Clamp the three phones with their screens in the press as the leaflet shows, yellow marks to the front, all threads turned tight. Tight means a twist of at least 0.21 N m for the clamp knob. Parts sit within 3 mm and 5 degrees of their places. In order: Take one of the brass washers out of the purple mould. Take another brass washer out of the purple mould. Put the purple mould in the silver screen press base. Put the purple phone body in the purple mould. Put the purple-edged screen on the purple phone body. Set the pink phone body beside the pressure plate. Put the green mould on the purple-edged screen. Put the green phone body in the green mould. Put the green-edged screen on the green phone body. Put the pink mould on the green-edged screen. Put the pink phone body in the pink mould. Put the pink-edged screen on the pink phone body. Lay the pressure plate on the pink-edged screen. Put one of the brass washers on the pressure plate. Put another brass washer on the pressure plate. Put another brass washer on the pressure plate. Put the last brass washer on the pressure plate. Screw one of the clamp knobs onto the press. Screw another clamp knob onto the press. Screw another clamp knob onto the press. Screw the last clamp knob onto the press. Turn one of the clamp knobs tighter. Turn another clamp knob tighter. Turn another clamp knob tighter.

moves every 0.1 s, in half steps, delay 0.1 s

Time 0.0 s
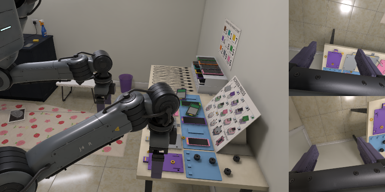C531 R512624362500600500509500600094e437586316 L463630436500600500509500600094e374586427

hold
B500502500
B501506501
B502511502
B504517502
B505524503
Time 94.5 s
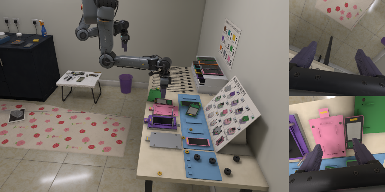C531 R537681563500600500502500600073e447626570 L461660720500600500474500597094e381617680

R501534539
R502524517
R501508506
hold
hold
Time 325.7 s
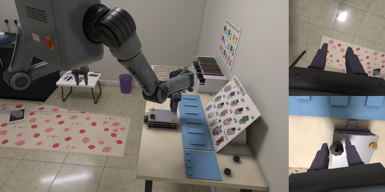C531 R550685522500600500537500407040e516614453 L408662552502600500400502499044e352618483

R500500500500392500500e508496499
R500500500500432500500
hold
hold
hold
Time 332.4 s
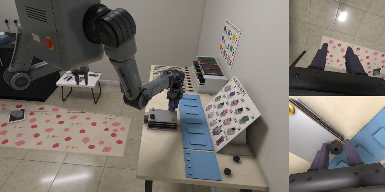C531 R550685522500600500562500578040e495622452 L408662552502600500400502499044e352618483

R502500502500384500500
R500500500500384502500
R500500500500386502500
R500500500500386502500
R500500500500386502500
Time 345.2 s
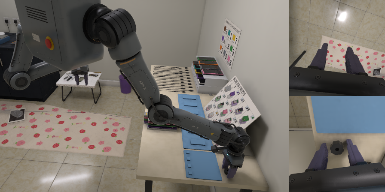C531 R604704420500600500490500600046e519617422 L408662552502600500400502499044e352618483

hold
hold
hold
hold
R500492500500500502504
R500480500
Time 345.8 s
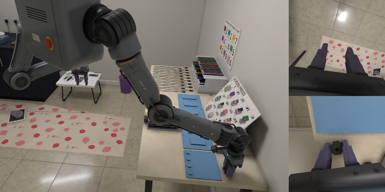C531 R604703420500600499490501600029e519617422 L408662552502600500400502499044e352618483

R499456504500498500500
R495430507500492500500
R485414518500478500500
R474412536500460500500
R461424554500438502500
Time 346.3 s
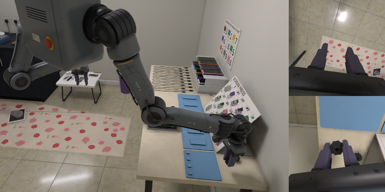C531 R602687423501600500479501598029e513620423 L408662552502600500400502499044e352618483

R450442571500420502500
R444462580500408502500
R438480585500402502500
R437492587500398502500
R437498589500398502500
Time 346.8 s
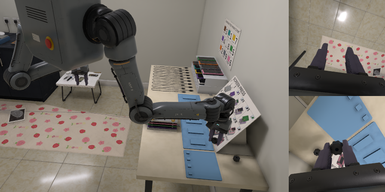C531 R585675446501600499410501543029e498625434 L408662552502600500400502499044e352618483

R437500589500398502500
R437500589502400502500e471498544
R437502589502400502500e475496544
R439502587500400502500
R439500587500400502500
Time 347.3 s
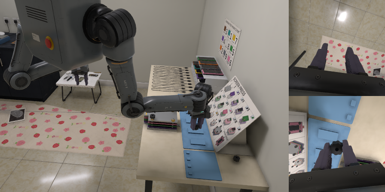C531 R568675470500600499413500451029e490625443 L408662552502600500400502499044e352618483

R439500587502400500500
R437500587500400500500e476498522
R438500585500402502500e480500513
R445500576500414502500e485500506
R458500560502432500500e493498507
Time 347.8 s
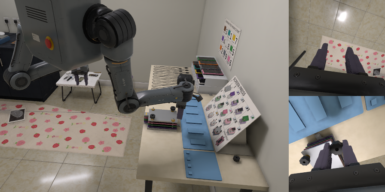C531 R552675494500600499487499401029e484624449 L408662552502600500400502499044e352618483

R474500536502458500500e496498510
R490500515500482500500
hold
R502500500
hold
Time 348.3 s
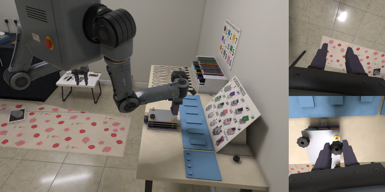C531 R548675498500600499507499400029e484624450 L408662552502600500400502499044e352618483

R500508500
R500524498
R500532498502500502500
R500528498
R500522500
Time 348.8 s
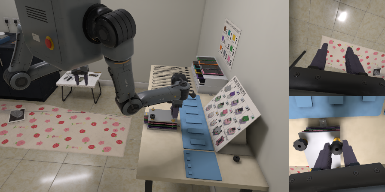C531 R548681498500600500506500400029e487625445 L408662552502600500400502499044e352618483

R498516500
R500512498
R500514500
R498516500
hold
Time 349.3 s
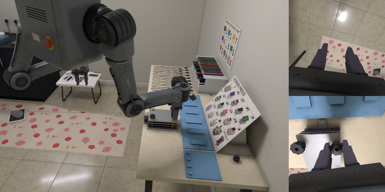C531 R548684498499600500506500400029e490625442 L408662552502600500400502499044e352618483

hold
hold
hold
R502500500500550500500
R502500500500600500500
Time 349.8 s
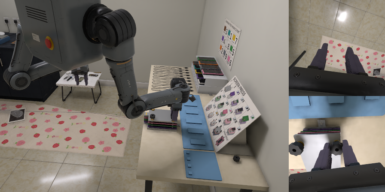C531 R548684498500600500491500400029e489626441 L407662552502600500400502499044e352618483

R502500500500616500500
R502500500500616500500
R502500500500618500500
R502500500500618500500
R502500500500616500500
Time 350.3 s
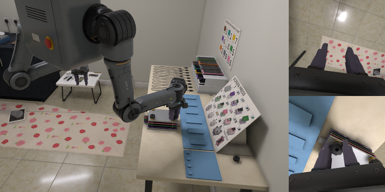C531 R548684498500600500407500464029e485627436 L407662552502600500400502499044e352618483

R502500500500616500500
R502500502500616500500
R502500502500616500500
R502500502500616500500
R502500502500618500500
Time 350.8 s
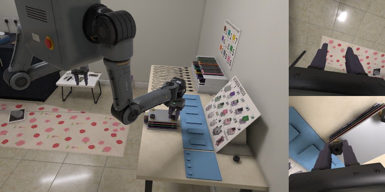C531 R548685498500600500427500568029e484627433 L407662552502600500400502499044e352618483

R502500502500616500500
R502500502500616500500
R502500502500616500500
R502500502500616500500
R502500502500616500500
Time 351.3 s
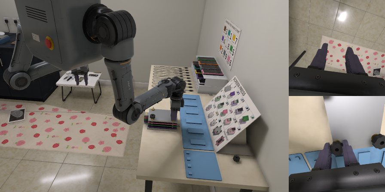C531 R547685498500600500529500596029e487627433 L407662552502600500400502499044e352618483

R502500502500616500500
R504500503500616500500
R504500503500618500500
R504500501500618500500
R504500501500616500500
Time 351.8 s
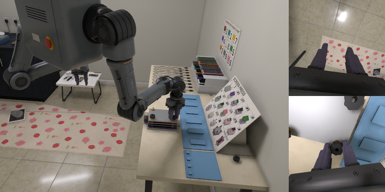C531 R548685498500600500599500516029e491626438 L407662552502600500400502499044e352618483

R504500501500616500500
R502500500500616500500e506498513
R502500500500616500500e498500502
R502500500500616500500e500500502
R502500500500618500500e503500505
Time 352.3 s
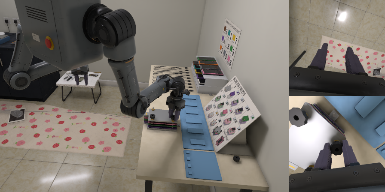C531 R548685498500600500558500419029e493625440 L408662552502600500400502499044e352618483

R502500500500610500500
R502500500500568500500
hold
hold
R502500500500500500511
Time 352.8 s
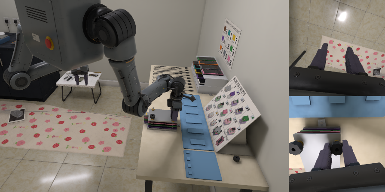C531 R548685498500600500509500400029e494625442 L407662552502600500400502499044e352618483

hold
hold
hold
R500500502500490500500
R500500502500450500500
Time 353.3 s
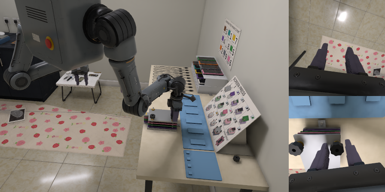C531 R548685498500600500510500400040e494625443 L408662552502600500400502499044e352618483

R500500500500406500500
R498500498500388500500
R498500498502386500500
R500500500502386500500
R500500500502384500500
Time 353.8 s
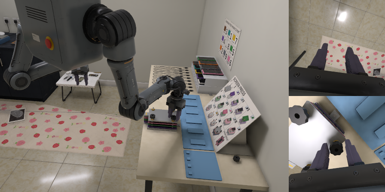C531 R548685498499600500590500457040e490626437 L408662552502600500400502499044e352618483

R500500500502384500500
R500500500500384498500
R500500502500386498500
R500500500500386500500
R500498500502386502500
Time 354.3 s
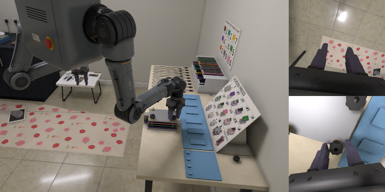C531 R548685498500600499579500561040e487627434 L408662552502600500400502499044e352618483

R500500500502386502500
R500502500500384500500
R500500500500384500500
R500500500500386500500
R500500500502386500500
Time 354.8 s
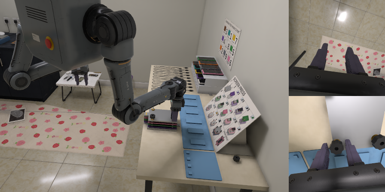C531 R548685498500600499492501600040e485627433 L408662552502600500400502499044e352618483

R500500500502384500500
R500500500500384500500
R500500500500386500500e511496518
R500500500500386500500
R500498500500384500500
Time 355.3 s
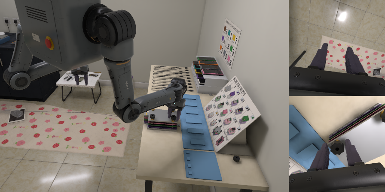C531 R548685498500600500404500527040e486627437 L408662552502600500400502499044e352618483

R498500500500384500500
R500500502500386500500
R500500500500386500500
R502500500500386500500
R500500500498386502500e510496512
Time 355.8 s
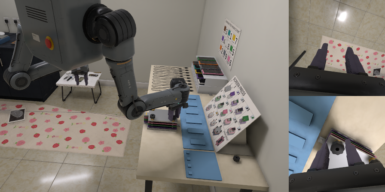C531 R548685498500600501425501434040e490626440 L408662552502600500400502499044e352618483

R500500500498384500500e499500506
R498500500500384500500e498502502
R500500500500384500500e498500500
R500500500500384500500e500498500
R500500500500384500500e498500500
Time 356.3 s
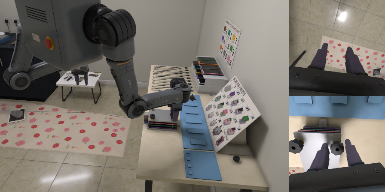C531 R548685498500600500535500406040e491625442 L408662552502600500400502499044e352618483

R500500500500392500500e498500500
R498500500500434500500
R500500500500478500500
R500500500500496500500
hold
